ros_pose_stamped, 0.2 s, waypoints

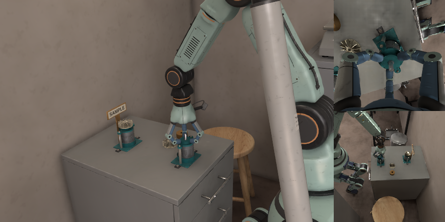R 391 33 71, -2 -3 -100, -69 73 -1, 34, tips 0 -23 130, 24 13 130, -21 13 129. Base. Camera -290 747 624, 67 -63 -40, -70 -71 -6
pose: {position: {x: 0.3908, y: 0.0330, z: 0.0709}, orientation: {x: 0.370, y: -0.929, z: 0.008, w: 0.013}}
gripper: {position: 0.0344}
thumb: {thumb_x: 0.0000, thumb_y: -0.0229, thumb_z: 0.1300}
index: {index_x: 0.0243, index_y: 0.0130, index_z: 0.1303}
middle: {middle_x: -0.0215, middle_y: 0.0129, middle_z: 0.1293}
base: {forward: 0.0000, left: 0.0000, turn_left: 0.000}

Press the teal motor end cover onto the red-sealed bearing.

pose: {position: {x: 0.3907, y: 0.0329, z: 0.0730}, orientation: {x: 0.370, y: -0.929, z: 0.009, w: 0.015}}
gripper: {position: 0.0193}
thumb: {thumb_x: 0.0000, thumb_y: -0.0119, thumb_z: 0.1253}
index: {index_x: 0.0059, index_y: 0.0037, index_z: 0.1206}
middle: {middle_x: -0.0055, middle_y: 0.0035, middle_z: 0.1209}
base: {forward: 0.0001, left: 0.0000, turn_left: 0.000}
